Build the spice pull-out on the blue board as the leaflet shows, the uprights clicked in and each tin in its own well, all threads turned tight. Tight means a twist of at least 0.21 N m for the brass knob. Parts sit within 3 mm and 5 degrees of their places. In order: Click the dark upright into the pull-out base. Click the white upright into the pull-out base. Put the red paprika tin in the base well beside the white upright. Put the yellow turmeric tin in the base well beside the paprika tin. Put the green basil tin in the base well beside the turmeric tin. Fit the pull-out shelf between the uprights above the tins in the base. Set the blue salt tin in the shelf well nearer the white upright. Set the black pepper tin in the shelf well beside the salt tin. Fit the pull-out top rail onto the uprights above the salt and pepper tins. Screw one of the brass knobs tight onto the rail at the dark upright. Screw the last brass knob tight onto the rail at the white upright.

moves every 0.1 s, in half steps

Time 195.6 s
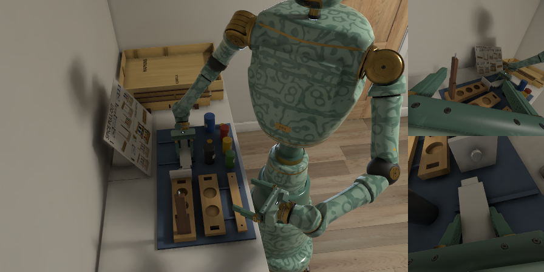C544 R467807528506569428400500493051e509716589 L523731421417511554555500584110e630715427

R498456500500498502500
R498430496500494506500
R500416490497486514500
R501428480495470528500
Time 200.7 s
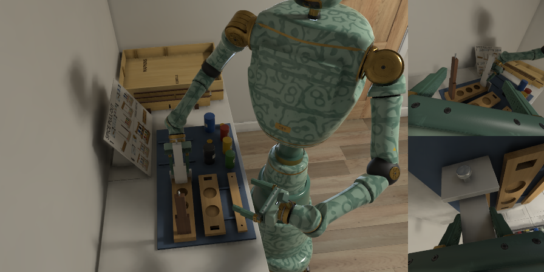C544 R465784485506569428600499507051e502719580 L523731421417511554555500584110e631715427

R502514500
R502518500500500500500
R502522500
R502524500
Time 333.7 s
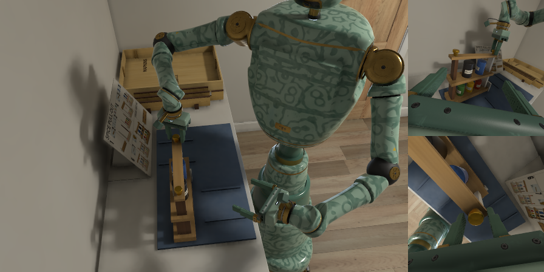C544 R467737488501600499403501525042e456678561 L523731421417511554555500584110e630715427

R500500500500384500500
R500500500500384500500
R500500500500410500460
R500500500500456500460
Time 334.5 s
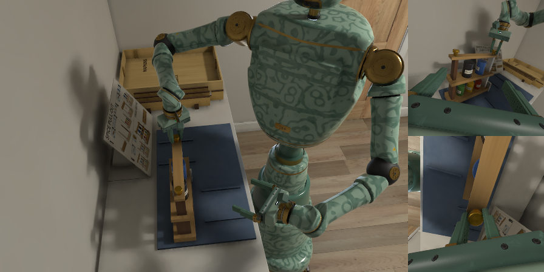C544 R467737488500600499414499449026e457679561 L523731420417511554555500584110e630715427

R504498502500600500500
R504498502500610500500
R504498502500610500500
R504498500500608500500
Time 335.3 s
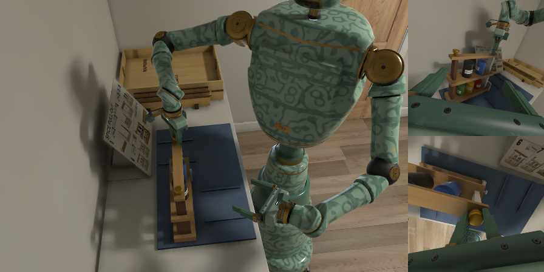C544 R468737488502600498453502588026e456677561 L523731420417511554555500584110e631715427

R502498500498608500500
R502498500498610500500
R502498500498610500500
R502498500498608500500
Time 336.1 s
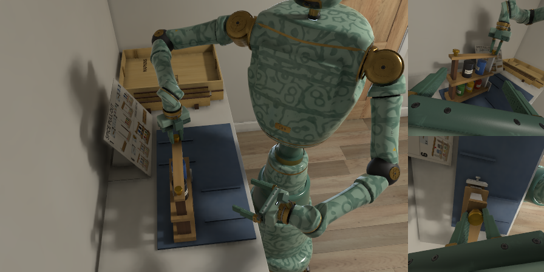C544 R468737487502600497592500540026e456675561 L523731420417511554555500584110e630715427

R500498502498608502500
R500498502498608502500
R500498502498610502500
R500498502500610500500
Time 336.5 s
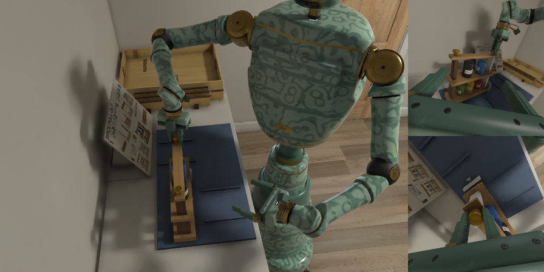C544 R467737487500600496591498459026e455674561 L523731420417511554555500584110e630715427

R500498502500610500500
R500498502500608500500
R502498502500608500500
R502498502500610500500
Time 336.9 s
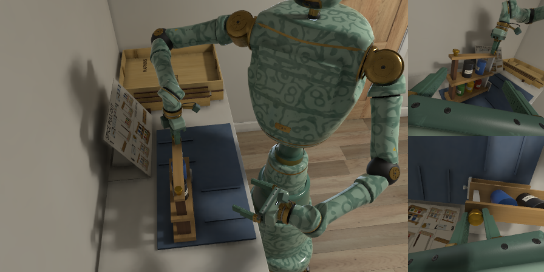C544 R467738488499600497532498405026e455673561 L523731421417511554555500584110e630715427

R502498502498610500500
R502498502498608500500
R502498502498584500500
R502498502498542500500
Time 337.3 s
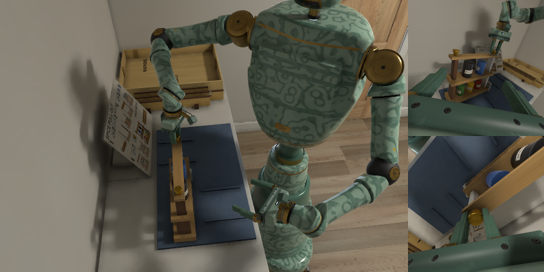C544 R467738488499600498459498409026e455673560 L523731420417511554555500584110e630715427

hold
hold
R502498500500500500516
hold
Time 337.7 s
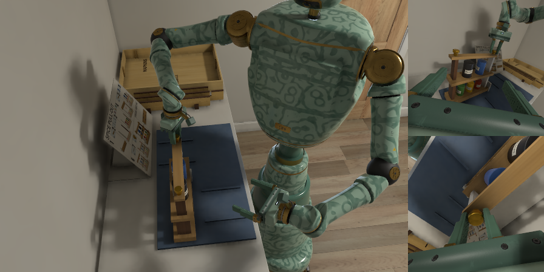C544 R467738488499600499454498411042e455673560 L523731420417511554555500584110e630715427

hold
hold
R500500500498490500500
R500500500500450500500
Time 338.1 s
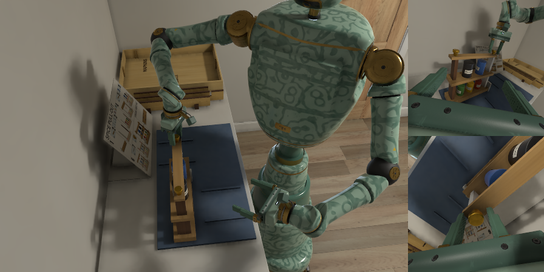C544 R467738488499600498461498408042e455673560 L523731421417511554555500584110e630715427

R500498500500408500500
R500498498500388500500
R502500498500382502500
R502500500502382502500
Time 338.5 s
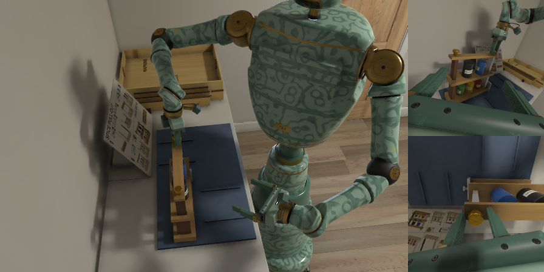C544 R467737488499600496543497410042e455673561 L523731421417511554555500584110e630715427

R502500500502384500500
R502500500500384500500
R502498500500384500500
R502498500502384500500
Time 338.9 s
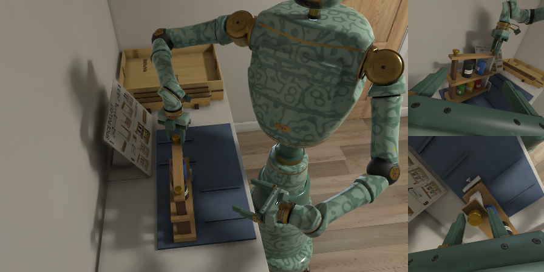C544 R468737487500600496597499476042e455674561 L523731421417511554555500584110e630715427

R502500500502382502500
R502500500500382502500
R502500502500384500500
R502500504502384500500
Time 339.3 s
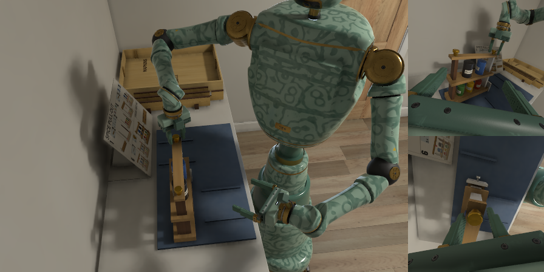C544 R468738488501600496580501560042e456675562 L523731421417511554555500584110e630715427

R502498502502384500500
R502498502500384500500
R500500502500384500500
R500500502500384502500
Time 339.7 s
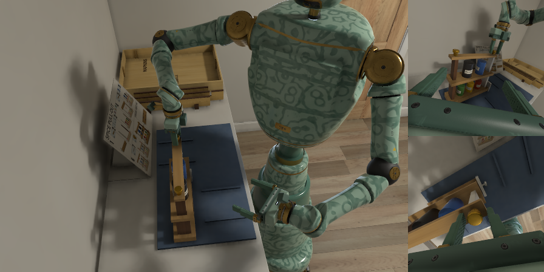C544 R468737488502600497515502599042e456676561 L523731420417511554555500584110e630715427

R500500502500384502500
R500498502500382500500
R500498502502382500500
R498500502502384500500
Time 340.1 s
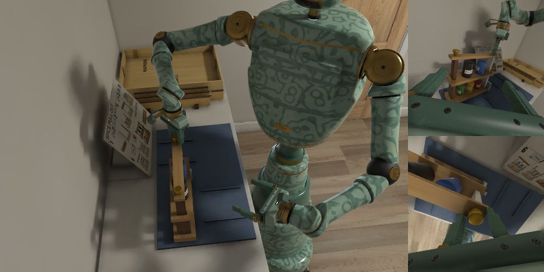C544 R468737488502600499433502574042e456677561 L523731421417511554555500584110e630715427

R498500502500384500500
R500500500500384500500
R500498500500384502500
R498498500500384500500
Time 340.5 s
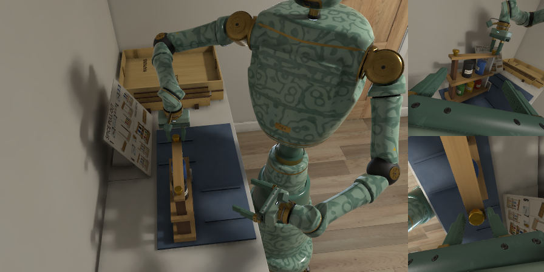C544 R467737488500600499401500484042e457678561 L523731421417511554555500584110e630715427

R498500500500392500460
R500500500500432500460
R502500500500476500463
hold
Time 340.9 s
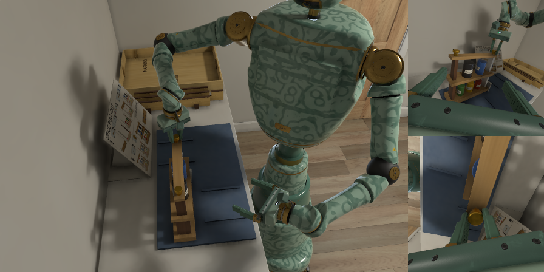C544 R467737488500600499416499446026e457679561 L523731421417511554555500584110e630715427

R502498500500508500500
R502498500500550500500
R504500500500594500500
R504500502500612500500
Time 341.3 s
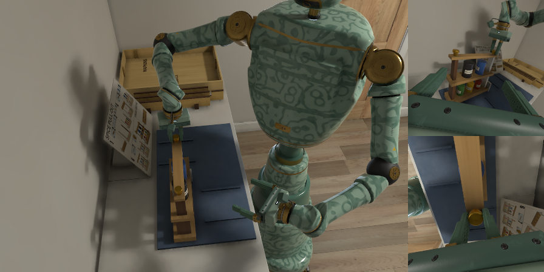C544 R467737488500600499401500490026e457679561 L523731421417511554555500584110e630715427

R504500500498614500500
R504500500498616500500
R502500500500616500500
R502500500500616498500
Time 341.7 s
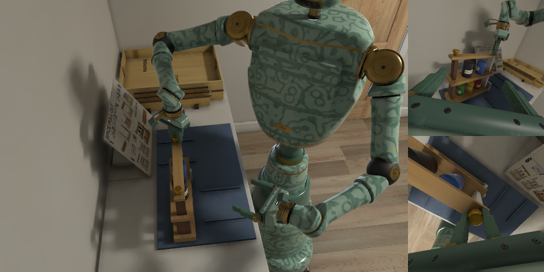C544 R468738488501600499429502570026e456677561 L523731421417511554555500584110e630715427

R502500500498616500500
R502500500498616500500
R502498500498616498500
R502500500498616498500
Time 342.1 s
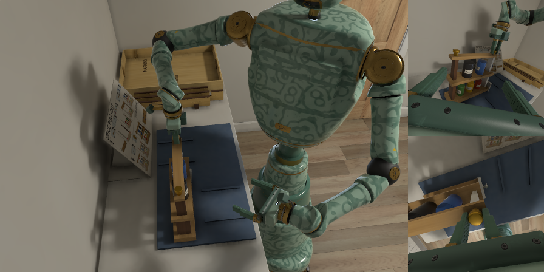C544 R468738488502600498508502600026e456676561 L523731420417511554555500584110e631715427

R502500500498616500500
R500500500498616500500
R500500500498616500500
R500500502498616500500
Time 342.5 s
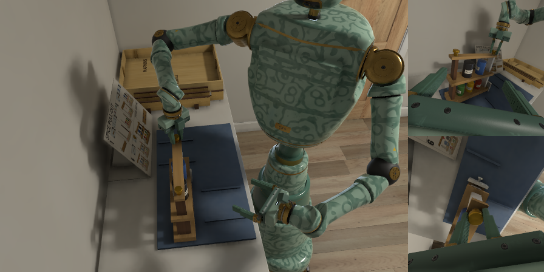C544 R468738487502600497575501566026e456675561 L523731420417511554555500584110e630715427

R500498502498616500500
R500498502498616500500
R500500502498616502500
R500500502500616500500
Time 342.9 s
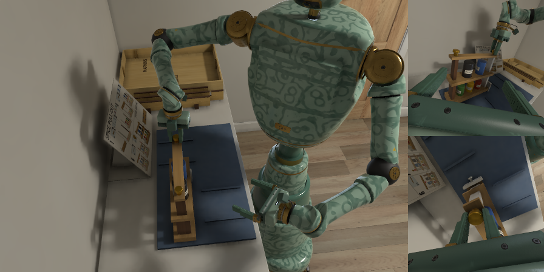C544 R467738487500600495596499473026e455674561 L523731420417511554555500584110e630715427

R500500504500618500500
R500500504500616500500
R500498504500616500500
R502498504500616500500
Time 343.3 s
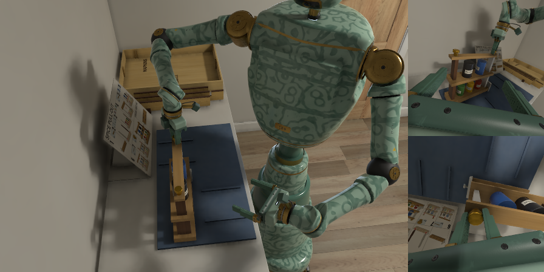C544 R467738488499600497540498408026e455673561 L523731420417511554555500584110e630715427

R502498504500614500500
R502498502498616500500
R502498502498608500500
R502498502498566500500
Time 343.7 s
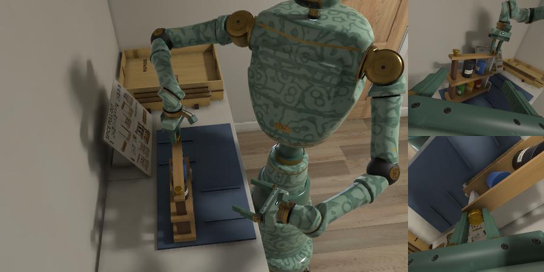C544 R467738488499600499462498408026e455673560 L523731421417511554555500584110e630715427

R502498500498524500500
hold
hold
R502498500498500500516
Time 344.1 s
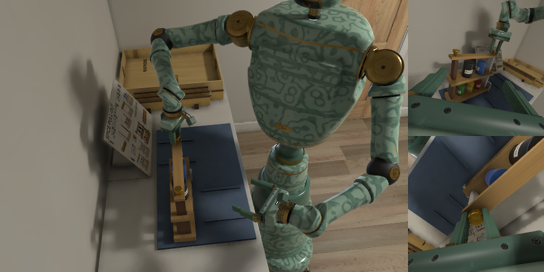C544 R467738488499600499458498409026e455673560 L523731421417511554555500584110e630715427

hold
hold
hold
R500500500500492500500
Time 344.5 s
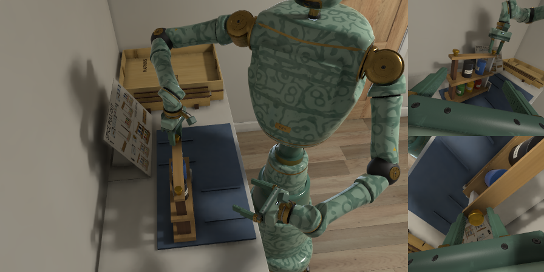C544 R467738488499600498457498410042e455673560 L523731421417511554555500584110e631715427

R500500500500450500500
R500500500500406502500
R502500500500388502500
R502500500502384500500
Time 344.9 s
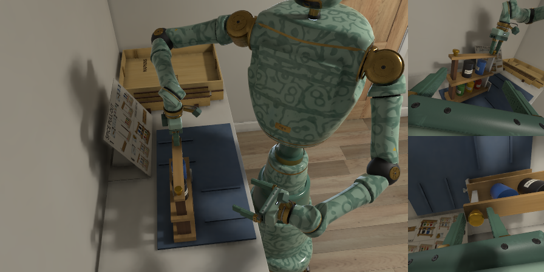C544 R467738488499600497525497403042e455673561 L523731421417511554555500584110e630715427

R502498498502382500500
R502498498502382500500
R502500500500382500500
R502500500500384500500
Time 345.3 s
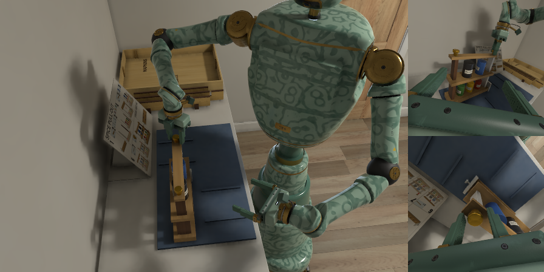C544 R468738487500600496591498459042e455674561 L523731420417511554555500584110e630715427

R502500502500384502500
R502498500500382502500
R502498500502382500500
R502500502502384500500
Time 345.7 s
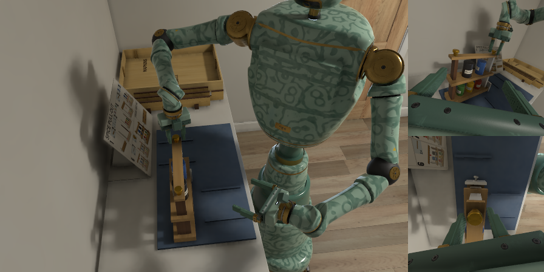C544 R468737487501600496594500534042e456675561 L523731421417511554555500584110e630715427

R502500502500384500500
R502500502500384500500
R502500502500382502500
R500500502500382502500
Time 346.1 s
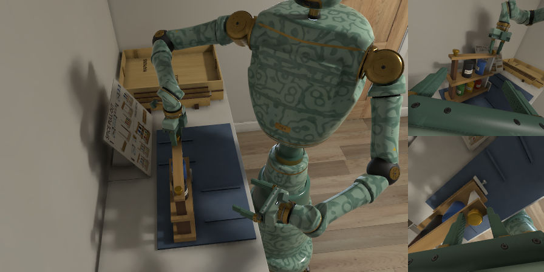C544 R468738488502600497522503598042e456676561 L523731421417511554555500584110e630715427

R500498502500384502500
R500498502502384500500
R500500502502382500500
R498500502500382500500
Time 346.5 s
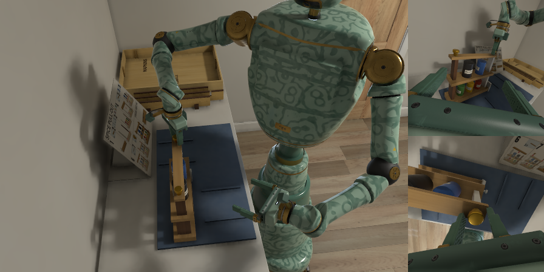C544 R468738488502600499447502585042e456677561 L523731421417511554555500584110e630715427

R498498502500384500500
R498498502500384500500
R500500500500384500500
R500500500500384502500
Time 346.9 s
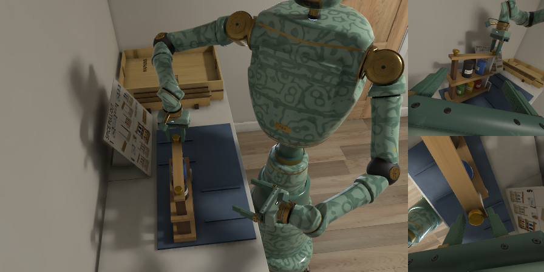C544 R467738488501600499400501502042e457678561 L523731421417511554555500584110e630715427

R500500500500384502500
R498498500502392500460
R500500500502432500460
R500500500500476500467
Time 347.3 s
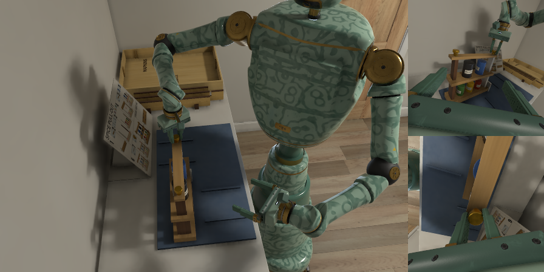C544 R467737488499600499417499444026e457679561 L523731421417511554555500584110e630715427

hold
R502500500500508500500
R502500500500548500500
R502500502498588500500
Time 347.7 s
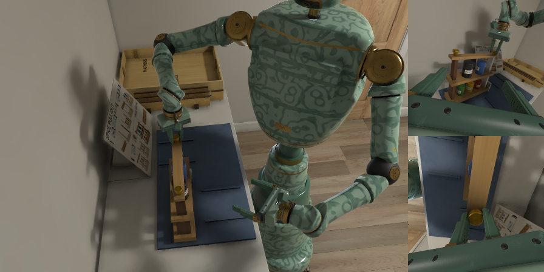C544 R467738488500600499407499464026e457679561 L523731421417511554555500584110e630715427

R504500502498606500500
R504500500498610500500
R502500500500610500500
R502500500500608500500
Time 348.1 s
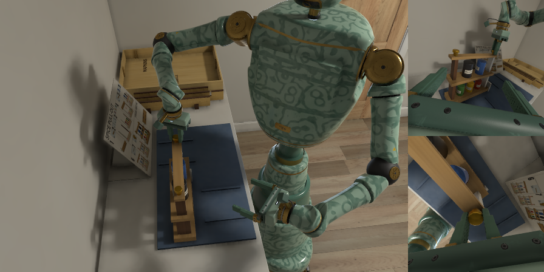C544 R468738488501600499410501544026e456678561 L523731421417511554555500584110e630715427

R502500500500608500500
R502500500498610500500
R502500500498610500500
R502500500498608498500
